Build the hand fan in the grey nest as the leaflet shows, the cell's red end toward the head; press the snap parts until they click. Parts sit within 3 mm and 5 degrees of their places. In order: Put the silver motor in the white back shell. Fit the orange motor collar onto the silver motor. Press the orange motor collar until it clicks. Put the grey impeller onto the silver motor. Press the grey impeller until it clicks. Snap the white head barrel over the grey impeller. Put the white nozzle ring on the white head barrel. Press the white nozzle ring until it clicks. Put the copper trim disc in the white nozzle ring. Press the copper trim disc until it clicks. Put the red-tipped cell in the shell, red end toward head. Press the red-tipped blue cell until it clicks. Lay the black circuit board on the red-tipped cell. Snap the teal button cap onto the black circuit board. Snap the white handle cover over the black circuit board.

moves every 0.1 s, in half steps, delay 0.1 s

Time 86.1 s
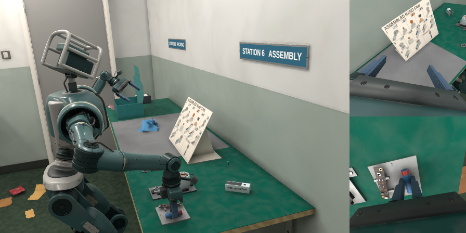C516 R489666504500600500527500404017e426587469 L432594718579558480451540423110e343620716

R489452556
R484462578
R481472595
R479478605e541558525
R478484606500502500500
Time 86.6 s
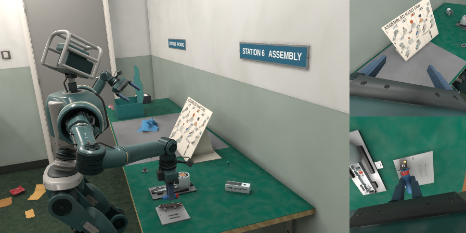C516 R485655523500600500527500404017e431595473 L432594719579558480451540423110e343620716

R479488605
R479492601
R482500588
R485512571
R491524542
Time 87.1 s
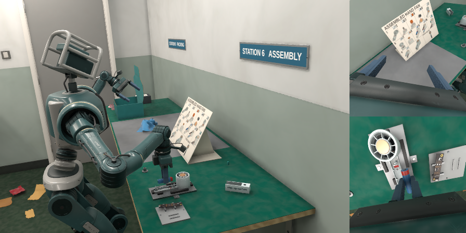C516 R480654549500600500526500403017e444612485 L432594719579558480451540423110e343620716

R495530518
R498524505
hold
hold
hold
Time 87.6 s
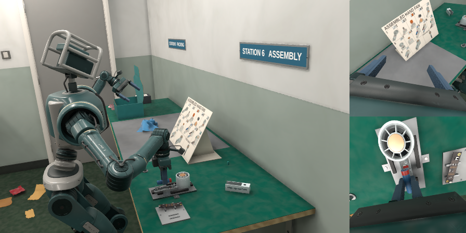C516 R479659553500600500526500403017e445614487 L432594719579558480451540423110e343620716

hold
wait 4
R502512499
R501520497500498500500
R499520498
R500516500
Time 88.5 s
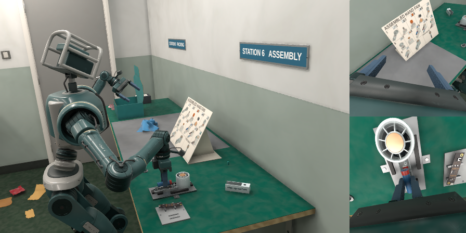C516 R479661553500600500527500404017e444615487 L432594719579558480451540423110e343620716

R501516502
R500516500
R500516500
R499518498499500503500
R500514500
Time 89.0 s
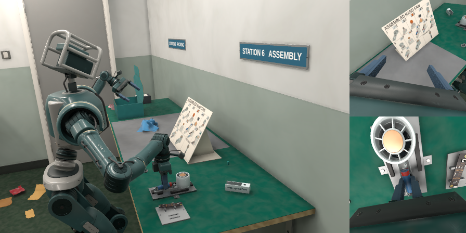C516 R479665553501600500527500404017e443616487 L432594719579558480451541423110e343620716

hold
hold
R500504500
R500502500499500503510
hold
hold
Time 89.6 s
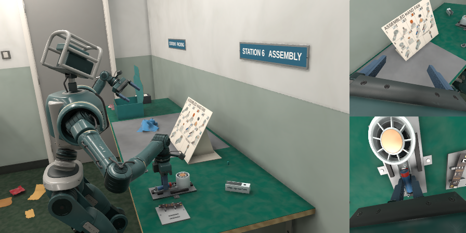C516 R479665553500600499527499404026e444616487 L432594718579558480451540423110e343620716

hold
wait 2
R499492503502500499500
R499482503
R501476502
R500478500
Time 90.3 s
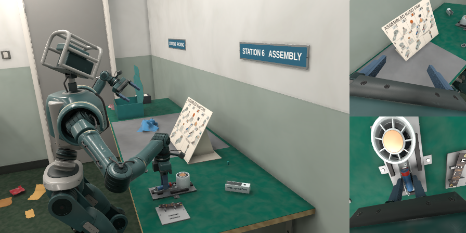C516 R479662553500600500527500404027e444615487 L432594719579558480451540423110e343620716

R500486500
R500494500499500498500
hold
R500502500500500500480
hold
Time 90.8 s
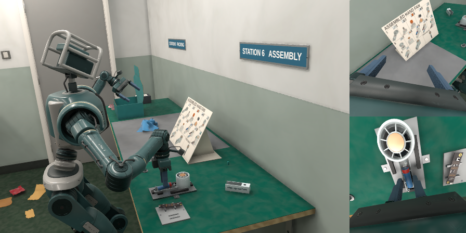C516 R479660553501600500526500404027e444614487 L432594719579558480451540423110e343620716

hold
hold
hold
hold
hold
R500504500
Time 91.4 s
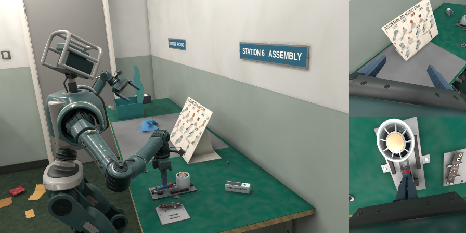C516 R479660553500600500526500404004e444614487 L432594719579558480451540423110e343620716

R500508500
R500510500
R500514500
R500518500
R500520500
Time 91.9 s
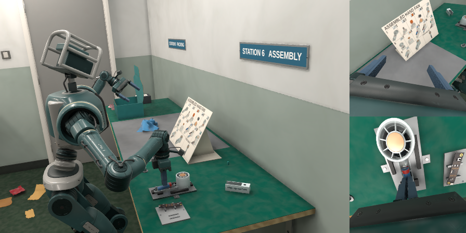C516 R479661553501600500526500404004e444615487 L432594719579558480451541423110e343620716

R500522500
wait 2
R500526500
R500530500
R500532500
hold
R500526500
